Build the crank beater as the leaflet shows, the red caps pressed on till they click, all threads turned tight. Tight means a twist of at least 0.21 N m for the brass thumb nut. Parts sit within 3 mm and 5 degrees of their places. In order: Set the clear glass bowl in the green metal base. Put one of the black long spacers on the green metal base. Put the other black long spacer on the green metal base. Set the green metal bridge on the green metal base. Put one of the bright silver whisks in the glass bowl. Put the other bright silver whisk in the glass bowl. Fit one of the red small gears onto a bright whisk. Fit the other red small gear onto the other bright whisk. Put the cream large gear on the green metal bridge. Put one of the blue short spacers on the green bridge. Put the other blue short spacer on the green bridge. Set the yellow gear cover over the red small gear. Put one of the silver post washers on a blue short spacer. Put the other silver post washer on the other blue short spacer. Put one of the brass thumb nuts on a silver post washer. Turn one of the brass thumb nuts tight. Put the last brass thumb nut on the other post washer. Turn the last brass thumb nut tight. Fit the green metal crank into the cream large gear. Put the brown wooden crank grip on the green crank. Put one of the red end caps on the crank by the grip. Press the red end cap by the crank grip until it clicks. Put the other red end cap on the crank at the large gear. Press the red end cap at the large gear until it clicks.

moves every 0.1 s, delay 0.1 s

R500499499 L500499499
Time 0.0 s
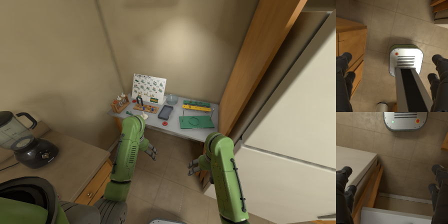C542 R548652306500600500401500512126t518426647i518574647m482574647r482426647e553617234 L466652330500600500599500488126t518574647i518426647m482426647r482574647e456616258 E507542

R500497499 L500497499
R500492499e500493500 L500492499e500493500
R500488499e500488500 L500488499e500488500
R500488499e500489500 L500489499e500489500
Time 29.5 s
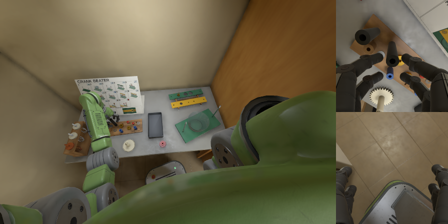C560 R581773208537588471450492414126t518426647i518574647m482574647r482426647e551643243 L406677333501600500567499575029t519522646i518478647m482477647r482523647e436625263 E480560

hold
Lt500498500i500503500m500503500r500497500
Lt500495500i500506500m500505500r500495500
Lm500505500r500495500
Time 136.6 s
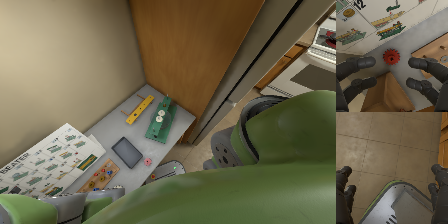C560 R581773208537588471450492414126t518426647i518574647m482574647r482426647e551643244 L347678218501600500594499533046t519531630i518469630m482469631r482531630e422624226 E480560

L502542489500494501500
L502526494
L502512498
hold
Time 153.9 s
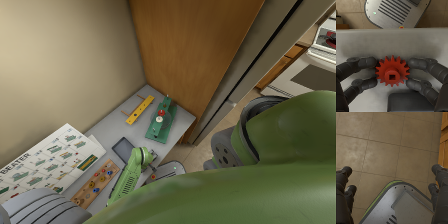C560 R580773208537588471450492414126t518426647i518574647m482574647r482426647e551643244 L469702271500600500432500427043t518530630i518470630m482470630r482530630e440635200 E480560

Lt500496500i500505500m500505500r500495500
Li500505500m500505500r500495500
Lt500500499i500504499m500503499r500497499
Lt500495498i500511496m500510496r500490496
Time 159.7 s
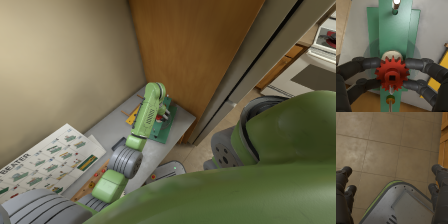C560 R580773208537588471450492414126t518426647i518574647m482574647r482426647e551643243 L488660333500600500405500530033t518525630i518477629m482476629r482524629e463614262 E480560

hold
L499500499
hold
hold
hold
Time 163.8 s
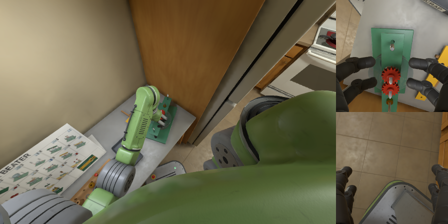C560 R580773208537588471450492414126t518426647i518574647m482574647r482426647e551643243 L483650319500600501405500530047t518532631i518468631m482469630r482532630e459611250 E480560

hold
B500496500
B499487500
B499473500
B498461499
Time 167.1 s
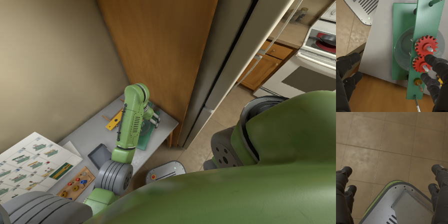C560 R580773208537588471450492414126t518426647i518574647m482574647r482426647e551643243 L470649321501600501405500533102t518560647i518442646m482441647r482559647e456613250 E480560

L451498504500503501500t500495500i500513500m500512500r500488500
L451501501500503501500t500494500i500513500m500512500r500488500
L451503499500503501500t500492500i500513500m500512500r500488500
L451505497t500491500i500512500m500512500r500488500
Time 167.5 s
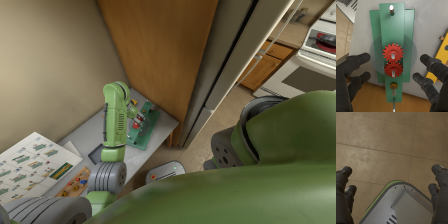C560 R580773208537588471450492414126t518426647i518574647m482574647r482426647e551643243 L450649322501600500407501537078t518553647i518458646m482456647r482544647e452611250 E480560

L452506495500502501500t500490500i500512500m500512500r500488500
L452508493500503501500t500490500i500512500m500512500r500488500
L453511490500503501500t500490500i500512500m500512500r500488500
L457515486500503501500t500488500i500505500m500512500r500489500
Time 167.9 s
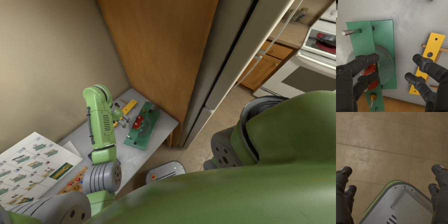C560 R580773208537588471450492414126t518426647i518574647m482574647r482426647e551643243 L430651320501600500408501540051t518540647i518473646m482470647r482530647e447611249 E480560

L460519481500503501500t500488500i500504500m500505500r500495500
L462520478500503501500t500488500i500503500m500504500r500496500
L463521475500503500500t500498499m500503499r500497499
L465519473500503500500t500494498i500511497m500512497r500488497
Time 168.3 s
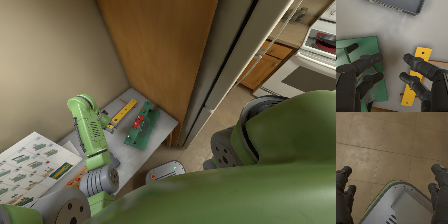C560 R581773208537588471450492414126t518426647i518574647m482574647r482426647e551643243 L413659313501600500410501544030t518525647i518479646m482479647r482522647e444615245 E480560

L466518470500503501500t500496500i500501500m500501500r500499500
L467517467500503501500e501503485
L469515466500503501500t500500501i500497501m500496501r500503501
L471513464500503501500t500498501i500498501m500498501r500502501
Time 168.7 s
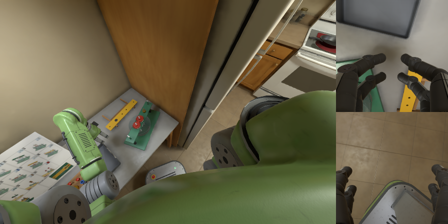C560 R581773208537588471450492414126t518426647i518574647m482574647r482426647e551643243 L399667300501600501412501548024t518522647i518482646m482482646r482519646e444618240 E480560

L473511462500503501500t500498500r500501500
L474508459499503501500m500499500
L477506458499503500500
L479505456499503500500
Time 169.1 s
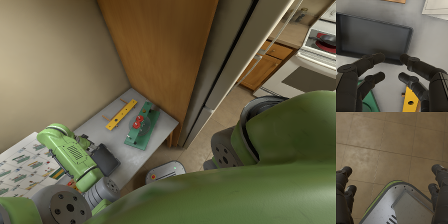C560 R581773208537588471450492414126t518426647i518574647m482574647r482426647e551643243 L388671284501600501414500552023t518520647i518480647m482480647r482520646e445618234 E480560

L482503458500503501500e505507492
L489501472
L496500489
L499500499499500500500
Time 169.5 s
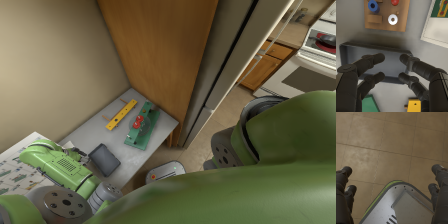C560 R581773208537588471450492414126t518426647i518574647m482574647r482426647e551643244 L382672271500600501416499555023t518520647i518480647m482480646r482520646e447620231 E480560

hold
hold
hold
hold
hold
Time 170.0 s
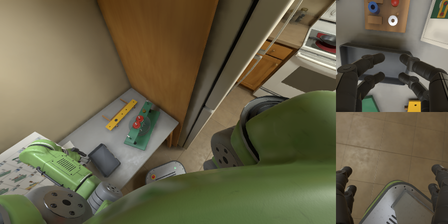C560 R581773208537588471450492414126t518426647i518574647m482574647r482426647e551643243 L382672271500600501416500555023t518520647i518480647m482480646r482520646e447620231 E480560

L501499501
hold
hold
L499500499
L492500491500501500500
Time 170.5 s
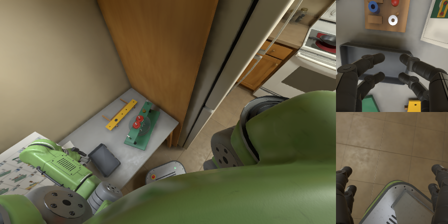C560 R581773208537588471450492414126t518426647i518574647m482574647r482426647e551643243 L382672271500600501416500554023t518520647i518480647m482480646r482520646e447620231 E480560

L484500480500502500500
L478499469500503500500
L477500460499503500500
L483500453499504500500
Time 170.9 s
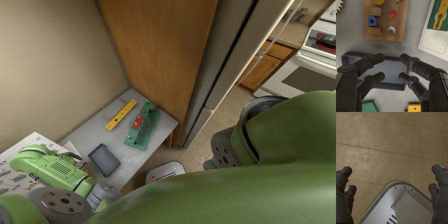C560 R581773208537588471450492414126t518426647i518574647m482574647r482426647e551643243 L376672264501600501417500556023t518520647i518480647m482480646r482520646e445619231 E480560

L493500450499504501500e506502494
L505499451499504501500e515503493
L515499452499503501500
L524500456499503500500
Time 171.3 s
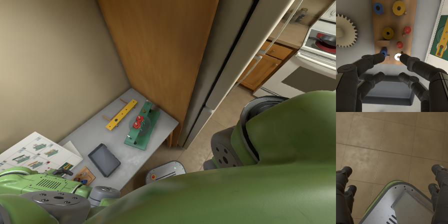C560 R581773208537588471450492414126t518426647i518574647m482574647r482426647e552643243 L373672244500600501421500561023t518520647i518480647m482480646r482520646e448619229 E480560

L531500460499503500500
L537500465499504500500e536501502
L540500470499504500500e537506506
L537500477499503499500e532508507
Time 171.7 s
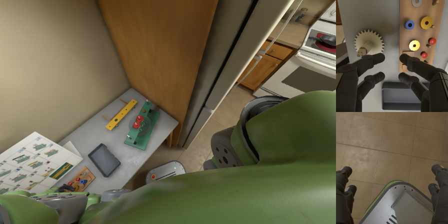C560 R580773208537588471450492414126t518426647i518574647m482574647r482426647e551643244 L384672227499600500424499564023t518520647i518480647m482480646r482520646e460619229 E480560

L531500485499502499500e525507508
L518501492
L507501498
hold
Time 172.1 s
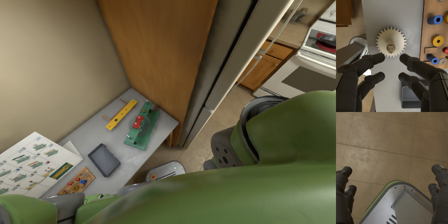C560 R580773208537588471450492414126t518426647i518574647m482574647r482426647e551643243 L396672220499600500426499567023t518520647i518480647m482480646r482520646e471621232 E480560

hold
hold
hold
L500508499e499507501
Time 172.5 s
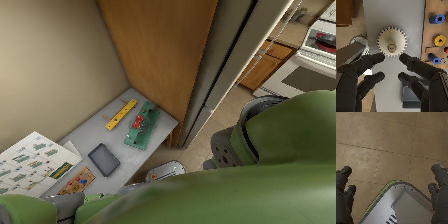C560 R581773208537588471450492414126t518426647i518574647m482574647r482426647e551643243 L396672220500600500426500567023t518520647i518480647m482480646r482520646e471621232 E480560

L499516499501501500500e499513501
L499521499
L499521500
L499518501
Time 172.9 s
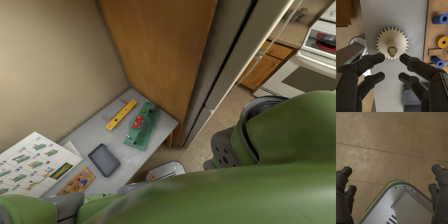C560 R580773208537588471450492414126t518426647i518574647m482574647r482426647e551643243 L396677219500600501426500568023t518520647i518480647m482480646r482520646e471625232 E480560

L500513501
L500506500
hold
hold
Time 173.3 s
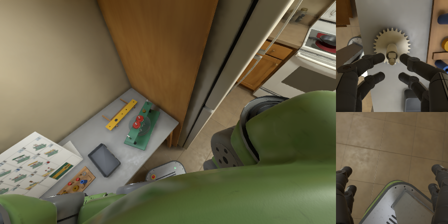C560 R581773208537588471450492414126t518426647i518574647m482574647r482426647e551643243 L396683219500600501426500568023t518520647i518480647m482480646r482520646e471627232 E480560

Lt500497500i500503500m500502500r500498500
Lt500495500i500505500m500505500r500496500
Lt500495500i500505500r500496500
Lt500495500i500505500m500505500r500496500
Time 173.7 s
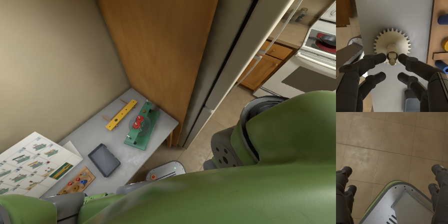C560 R580773208537588471450492414126t518426647i518574647m482574647r482426647e551643243 L396683219500600501426500568016t518516647i518484647m482483646r482517646e471627232 E480560

Lt500495500i500505500m500505500r500496500
Lt500495500i500506500m500505500r500496500
Lt500500499i500501500m500505500r500495500
Lt500501499m500505500r500495500
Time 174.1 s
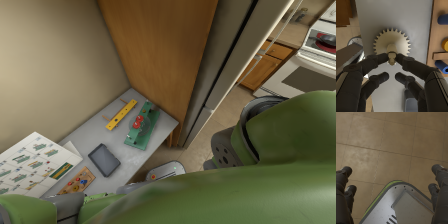C560 R580773208537588471450492414126t518426647i518574647m482574647r482426647e551643243 L396683219500600501426500568009t518512647i518487648m482488647r482513646e471627232 E480560

L500501501m500505500r500495500
Lm500505500r500495500
Lr500495500
Lt500497499i500507498m500504498r500496498
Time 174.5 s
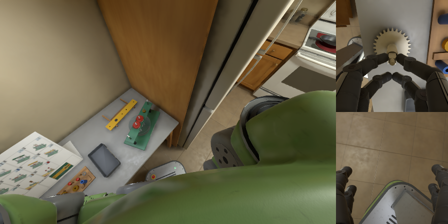C560 R580773208537588471450492414126t518426647i518574647m482574647r482426647e551643243 L396683219500600501426500568011t518513646i518487647m482493647r482507647e471627232 E480560

Lt500492497i500514494m500512494r500489494
Lt500487494i500521490m500518489r500483490
L500499500t500486494m500518490r500482490
L500493500m500518490
L500487500
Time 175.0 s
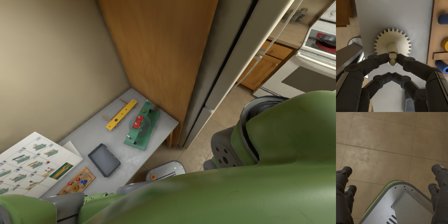C560 R581773208537588471450492414126t518426647i518574647m482574647r482426647e551643243 L396683219500600501426500568006t518512646i518489646m482495646r482506646e471627232 E480560

L500484500
L500484500
L500490501
L500496501
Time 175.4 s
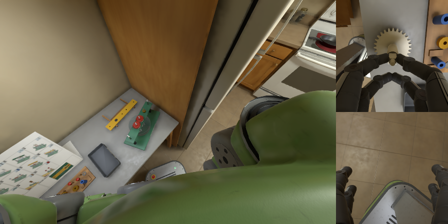C560 R580773208537588471450492414126t518426647i518574647m482574647r482426647e551643243 L396677219500600501426500568006t518512646i518489646m482495646r482506646e471625232 E480560

hold
hold
L492493510500499500500
L483486521499497500500
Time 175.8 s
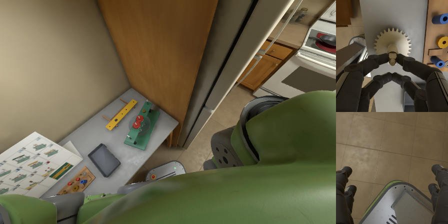C560 R581773208537588471450492414126t518426647i518574647m482574647r482426647e551643243 L396676220500600501426500567006t518512646i518489646m482495646r482506646e471625232 E480560

L475480531499496500500
L472479537500496500500
L469483541501496500500
L469490542501496500500
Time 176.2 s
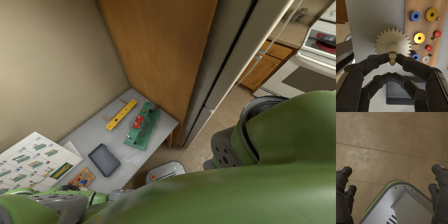C560 R580773208537588471450492414126t518426647i518574647m482574647r482426647e551643244 L386669233500600500423500564006t518512646i518489646m482495646r482506646e462624228 E480560

L468495543501496500500
L470496543500496500500
L480498543500496501500
L493499543501496501500
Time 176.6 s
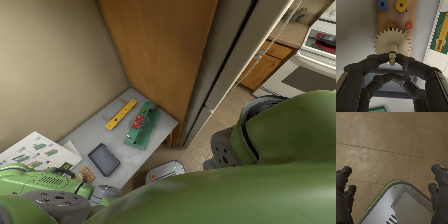C560 R581773208537588471450492414126t518426647i518574647m482574647r482426647e551643243 L374667250501600499419501559006t518512646i518489646m482495646r482506646e446625230 E480560

L509500546501497500500
L519499548501497500500
L525499549501496500500
L526498548501496501500e502500507
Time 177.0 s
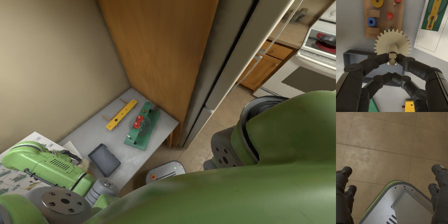C560 R581773208537588471450492414126t518426647i518574647m482574647r482426647e552643243 L377667269501600500416501555006t518512646i518489646m482495646r482506646e442626234 E480560

L528498548501496500500
L530497547501496500500
L531496546500496500500e499496512
L532493545500497500500e499493514
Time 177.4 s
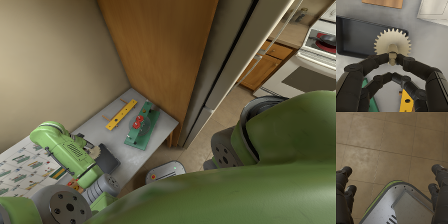C560 R581773208537588471450492414126t518426647i518574647m482574647r482426647e551643243 L389666289500600500413500550006t518512646i518489646m482495646r482506646e442626237 E480560

L533491544501497499500e499490515
L533488543501496499500e499490517
L533484541501496499500e499486519
L533481540501497500500e500482520
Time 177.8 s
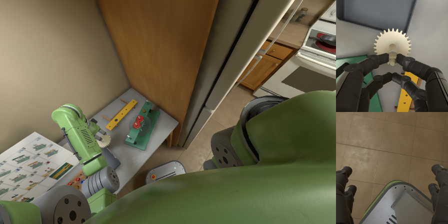C560 R581773208537588471450492414126t518426647i518574647m482574647r482426647e551643243 L402662306500600499411500545006t518512646i518489646m482495646r482506646e441622244 E480560

L533478539501497500500e501478521
L534476537501497500500e502477523
L534474535501497499500e503476523
L535473534501497499500e504478524
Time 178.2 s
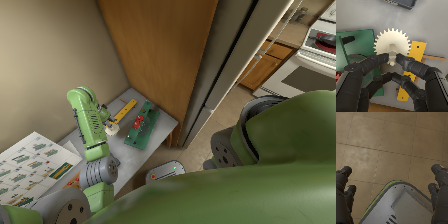C560 R581773208537588471450492414126t518426647i518574647m482574647r482426647e551643243 L416653322500600500409500542006t518512646i518489646m482495646r482506646e442614252 E480560

L536473533501497499500
L537474532500497500500
L537476532500497500500e509478527
L538477532500497500500e510476527
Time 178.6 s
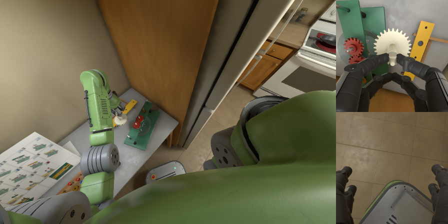C560 R581773208537588471450492414126t518426647i518574647m482574647r482426647e551643243 L431643336500600499407500537006t518512646i518489646m482495646r482506646e444605263 E480560

L539479533501497499500e511474527
L539481534501497499500e513476529
L538484536501497499500
L537486537501498500500
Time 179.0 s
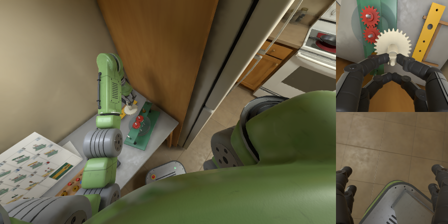C560 R580773208537588471450492414126t518426647i518574647m482574647r482426647e551643243 L447635350501600499406501533006t518512646i518489646m482495646r482506646e449595275 E480560

L532489533501498500500
L526492527
L514496515
L504498504
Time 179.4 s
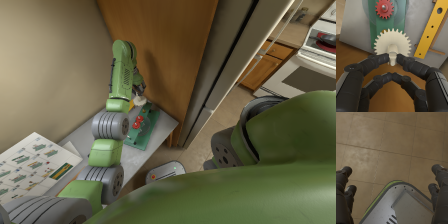C560 R580773208537588470450492414126t518426647i518574647m482574647r482426647e551643242 L459631362500600499405500531006t518512646i518489646m482495646r482506646e454589287 E480560

L499499498
hold
L499500497
L501505493
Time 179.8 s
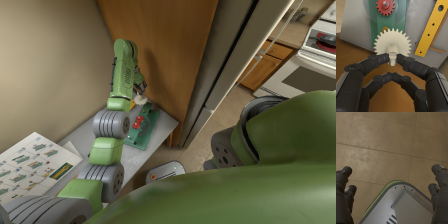C560 R581773208537588471450492414126t518426647i518574647m482574647r482426647e551643243 L459631363500600500405500531006t518512646i518489646m482495646r482506646e455589289 E480560

L503510487
L504513483501499500500
L504514481
L503513481
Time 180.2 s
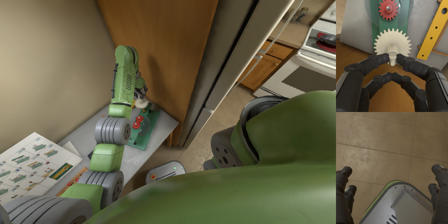C560 R580773208537588470450492414126t518426647i518574647m482574647r482426647e551643243 L461635358500600501405500530006t518512646i518489646m482495646r482506646e455593284 E480560

L503512483500501499500
L502508490
L501504496500500500500
L500503499
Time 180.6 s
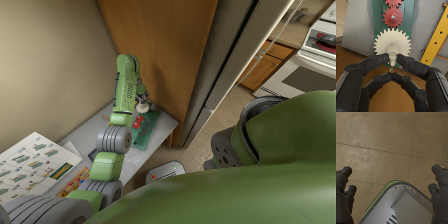C560 R580773208537588471450492414126t518426647i518574647m482574647r482426647e551643243 L462640353501600502405501531006t518512646i518489646m482495646r482506646e455599279 E480560

L500504499
L500505499
L500505499
L499503499
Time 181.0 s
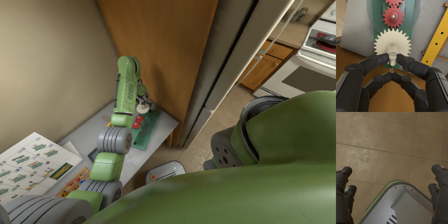C560 R580773208537588471450492414126t518426647i518574647m482574647r482426647e551643243 L462642353501600501405500531006t518512646i518489646m482495646r482506646e455600278 E480560

hold
hold
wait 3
L499499497
hold
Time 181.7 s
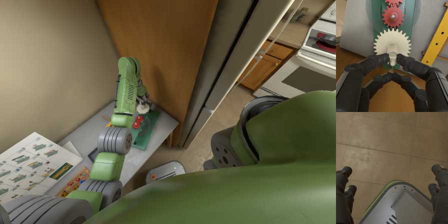C560 R580773208537588471450492414126t518426647i518574647m482574647r482426647e551643243 L462643353501600501405500531006t518512646i518489646m482495646r482506646e455601278 E480560

hold
hold
L500504499t500486494i500518492
L500508499
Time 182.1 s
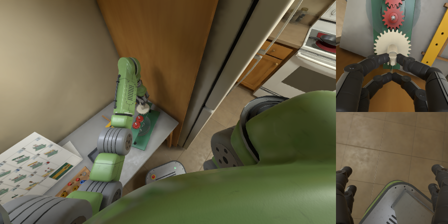C560 R580773208537588471450492414126t518426647i518574647m482574647r482426647e551643243 L462643353501600502405500531006t518512646i518489646m482495646r482506646e455601278 E480560

L500511499
L500510499
L500510499
L500509499
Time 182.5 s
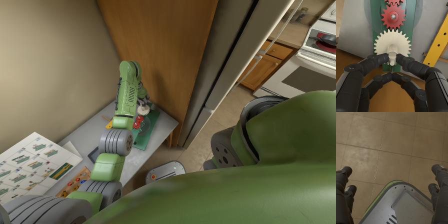C560 R580773208537588471450492414126t518426647i518574647m482574647r482426647e551643243 L462647353501600501405500531006t518511646i518489647m482495646r482506646e455603278 E480560

L500505499
hold
hold
L499500498t500488494i500518492m500516492r500484492
